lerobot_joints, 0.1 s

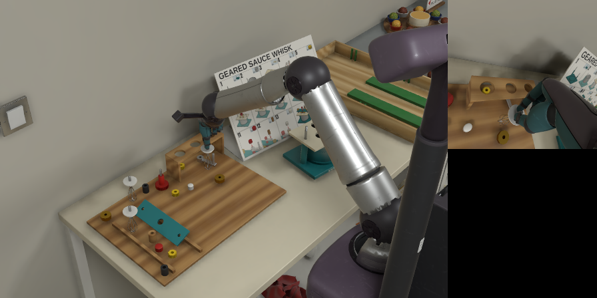R joints 4 47 5 78 -49 31 71, 705 -59 141, 0 0 -100, 82 -57 0, 0, tips 15 37 124, 16 55 126, 7 43 68, -10 41 60, -21 40 55. Torso joints 719. Base. Camera -365 906 1248, 57 -55 -62, -70 -71 -1
{"j1.pos": 3.9, "j2.pos": 47.1, "j3.pos": 4.9, "j4.pos": 78.3, "j5.pos": -48.5, "j6.pos": 31.4, "j7.pos": 70.7, "grip.pos": 0, "thumb_x.pos": 15.1, "thumb_y.pos": 37.3, "thumb_z.pos": 124.4, "index_x.pos": 16.1, "index_y.pos": 54.8, "index_z.pos": 126.1, "middle_x.pos": 6.5, "middle_y.pos": 43.3, "middle_z.pos": 68.2, "ring_x.pos": -9.5, "ring_y.pos": 40.6, "ring_z.pos": 60.4, "little_x.pos": -20.8, "little_y.pos": 39.9, "little_z.pos": 55.2, "t1.pos": 718.8, "forward.pos": 0.0, "left.pos": 0.0, "turn_left.pos": 0.0}

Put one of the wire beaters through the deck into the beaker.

{"j1.pos": 11.3, "j2.pos": 40.9, "j3.pos": 7.4, "j4.pos": 84.7, "j5.pos": -47.6, "j6.pos": 29.2, "j7.pos": 65.8, "grip.pos": 0, "thumb_x.pos": 16.0, "thumb_y.pos": 45.0, "thumb_z.pos": 122.3, "index_x.pos": 17.4, "index_y.pos": 46.1, "index_z.pos": 123.1, "middle_x.pos": 6.5, "middle_y.pos": 43.7, "middle_z.pos": 67.5, "ring_x.pos": -10.5, "ring_y.pos": 41.5, "ring_z.pos": 59.2, "little_x.pos": -20.8, "little_y.pos": 40.3, "little_z.pos": 53.9, "t1.pos": 718.8, "forward.pos": -0.1, "left.pos": -0.1, "turn_left.pos": 0.0}
